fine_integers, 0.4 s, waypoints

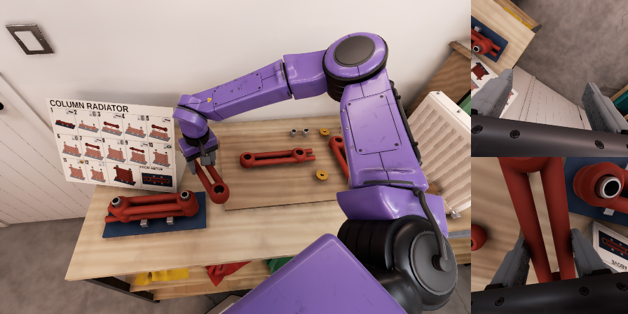R 506 -173 147, 1 0 -100, 4 100 0, 56. L 469 371 461, 0 0 -100, 0 100 0, 94. Base. Head -33 52. Camera 114 -42 695, 52 -34 -79, -54 -84 0
50590,-17316,14690,550,31285,67,5564,46891,37119,46054,1,-31411,-4,9400,0,0,0,-5745,9021

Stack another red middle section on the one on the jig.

50379,-14401,16994,6498,30713,-10,4407,46878,37234,46020,1,-31422,2,9400,11,5,3,-5720,9015
